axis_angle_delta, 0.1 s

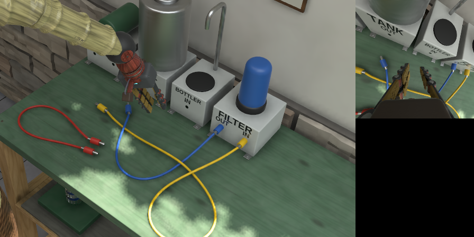R 549 -393 96, 34 -26 -91, 7 -95 29, 31. Camera -573 -788 1229, 68 20 -71, 34 -94 7

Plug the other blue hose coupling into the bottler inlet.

position: 0.6 5.5 -1.6; rotation: 0.30 0.28 0.91 8.7
